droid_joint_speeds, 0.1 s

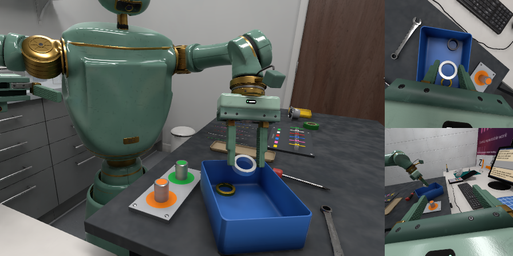R joints 58 104 -59 142 126 18 127, 478 -281 217, 86 51 -7, 52 -85 9, 110. L joints 113 18 -100 69 -107 75 1, 681 60 116, 35 -23 -91, -50 -87 3, 44. Torso joints 236. Camera 969 -240 310, -80 50 -32, 52 86 5

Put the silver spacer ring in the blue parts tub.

[-0.01, -0.01, 0.02, 0.00, 0.02, 0.00, -0.02, 0.00, 0.00, 0.00, 0.00, -0.01, 0.00, 0.00, -0.01, 0.69, 0.000]
